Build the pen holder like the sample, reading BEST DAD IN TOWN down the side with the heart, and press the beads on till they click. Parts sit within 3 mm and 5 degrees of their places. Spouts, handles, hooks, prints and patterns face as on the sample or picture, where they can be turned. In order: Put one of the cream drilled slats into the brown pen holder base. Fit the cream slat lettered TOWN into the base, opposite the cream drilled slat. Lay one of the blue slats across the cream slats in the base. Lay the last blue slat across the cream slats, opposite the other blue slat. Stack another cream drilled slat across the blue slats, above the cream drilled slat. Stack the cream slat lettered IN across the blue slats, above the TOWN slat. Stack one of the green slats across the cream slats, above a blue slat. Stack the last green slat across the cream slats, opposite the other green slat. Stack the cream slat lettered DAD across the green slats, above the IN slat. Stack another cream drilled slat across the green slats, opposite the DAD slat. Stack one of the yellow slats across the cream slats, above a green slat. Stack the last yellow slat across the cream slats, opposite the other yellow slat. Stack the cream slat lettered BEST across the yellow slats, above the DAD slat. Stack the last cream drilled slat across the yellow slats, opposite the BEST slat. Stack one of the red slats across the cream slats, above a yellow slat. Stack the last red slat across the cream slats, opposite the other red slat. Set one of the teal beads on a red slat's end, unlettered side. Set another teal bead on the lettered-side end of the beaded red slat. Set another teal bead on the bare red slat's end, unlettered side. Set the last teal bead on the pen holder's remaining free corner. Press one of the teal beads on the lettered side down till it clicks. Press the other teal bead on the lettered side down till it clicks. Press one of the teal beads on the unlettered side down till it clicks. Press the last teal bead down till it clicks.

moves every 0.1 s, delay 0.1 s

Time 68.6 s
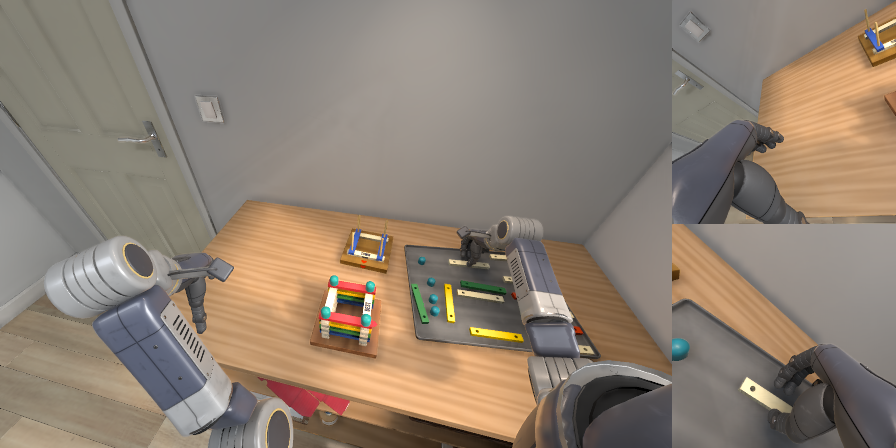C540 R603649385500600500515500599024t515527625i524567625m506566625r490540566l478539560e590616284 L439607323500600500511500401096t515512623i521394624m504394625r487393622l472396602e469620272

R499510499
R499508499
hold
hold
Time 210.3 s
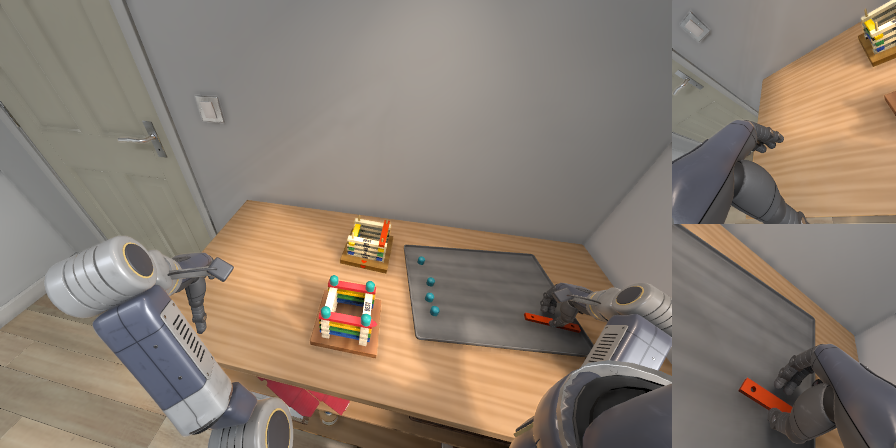C540 R636650336500600500530500595024t515528624i524566625m506566625r490540566l479539560e579631263 L439607323500600500511500401096t515512623i521394624m504394625r487393622l472396602e469620272

R499508499
R500504499
hold
hold
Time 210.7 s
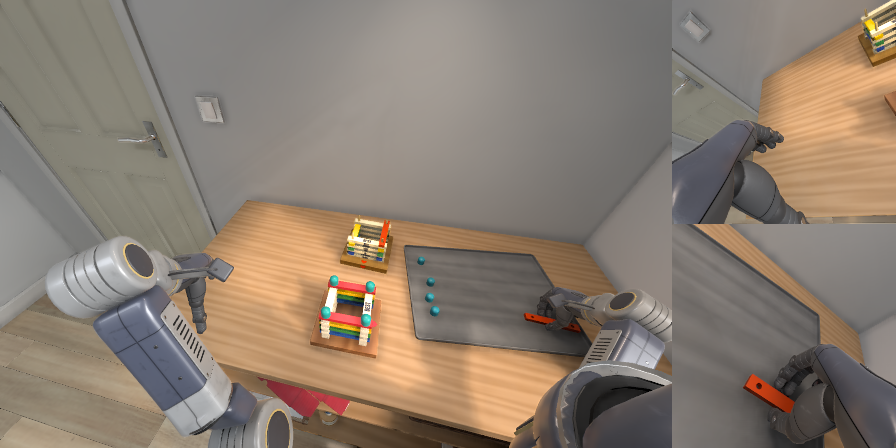C540 R636653336500600500530500595024t516528624i524566625m506566625r490540566l479539560e579631262 L439607323500600500511500401096t515512623i521394624m504394625r487393622l472396602e469620272

Rt499504500i500496500m500497500
R499500499i500495500m500496500
Rt499505500i500495500
Rt500505500i500495500m500496501
Rt500505500i500496500m500496501
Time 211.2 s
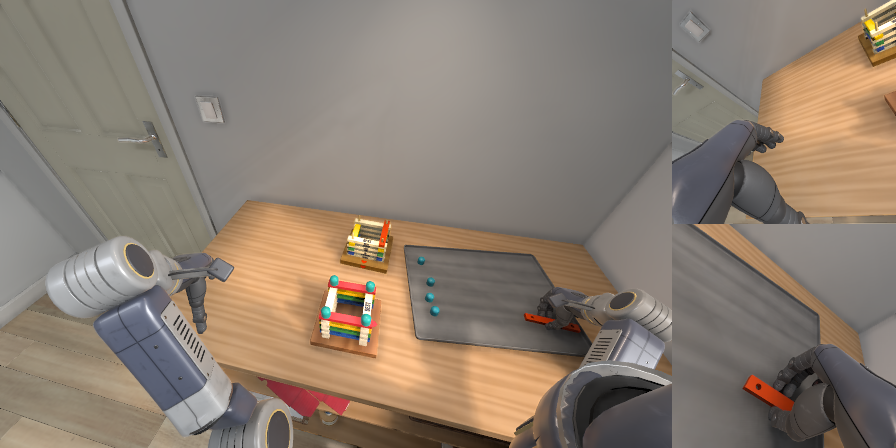C540 R636653336500600500530500595017t515530625i524562626m506562625r490540566l479539560e579631262 L439607323500600500511500401096t515512623i521394624m504394625r487393622l472396602e469620272

Rt500502499i500499500m501500500
Rt501510497i499496498m500498498r500500499l500500499
Rt502517494i499493497m500494496r500500497l500500497
Rt502521493i498490497m499491496
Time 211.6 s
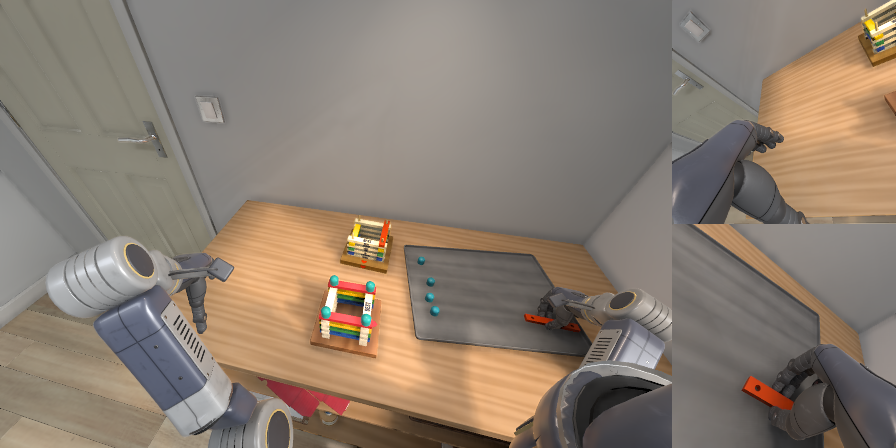C540 R636653336500600500530500595015t515531624i524560625m506561625r490540565l479539559e579631262 L439607323500600500511500401096t515512623i521394624m504394625r487393622l472396602e469620272

Ri498490497r500500497l501500497
Rr500500497
Rl501501498
Rr500500497l500500498
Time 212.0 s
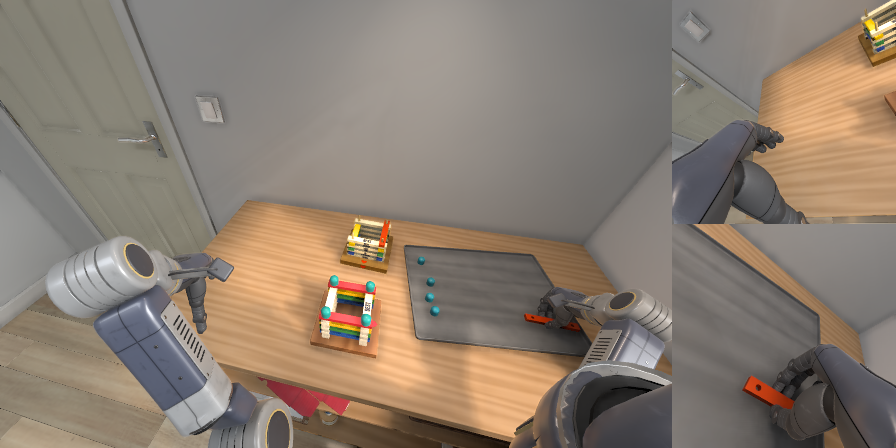C540 R636653336500600500530500595013t515532624i523560625m506561625r491540561l479540555e579631262 L439607323500600500511500401096t515512623i521394624m504394625r487393622l472396602e469620272

R500499499
R500492499r499500497l500500498
R498482500
R489470504500496500500
R478464510500492500500r500501499l500501499
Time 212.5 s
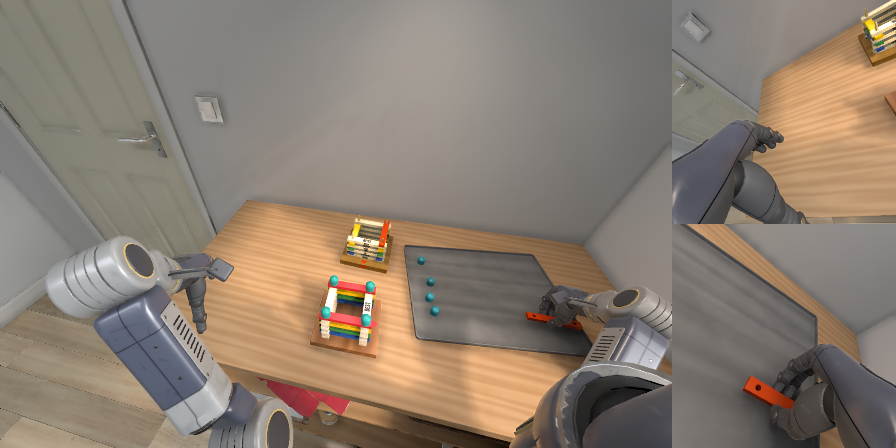C540 R635648337500600500529500596013t515532624i523560625m506561625r490540558l479540553e581630263 L439607323500600500511500401096t515512623i521394624m504394625r487393622l472396602e469620272

R466471517500488500500
R457482522500484500500
R453488525500483500500r500501499l500501499
R453488525500483500500
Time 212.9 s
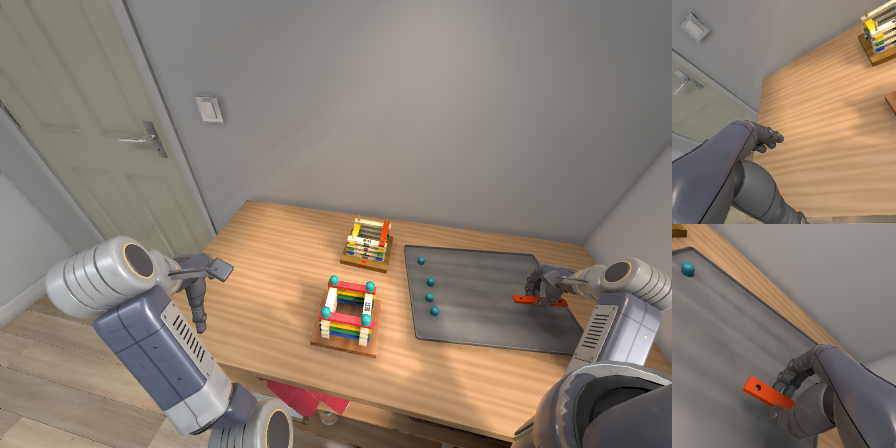C540 R620638345500600500510500600013t515532624i523560626m506561625r490541557l478541552e582628268 L439607323500600500511500401096t515512623i521394624m504394625r487393622l472396602e469620272

R453488524500482500500e504494513
R453488524501482501500r500502499
R453488524500483501500
R453489524500483500500
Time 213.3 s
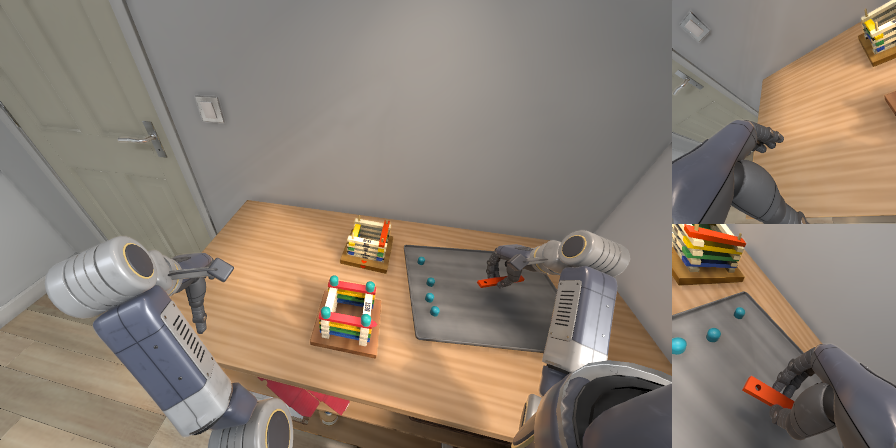C540 R599633357500600500483500599013t515532624i523560626m506561625r490543556l478542551e584625275 L439607323500600500511500401096t515512623i521394624m504394625r487393622l472396602e469620272

R453489524500482500500
R453488524501482500500
R453488524501483501500
R453488524500483501500
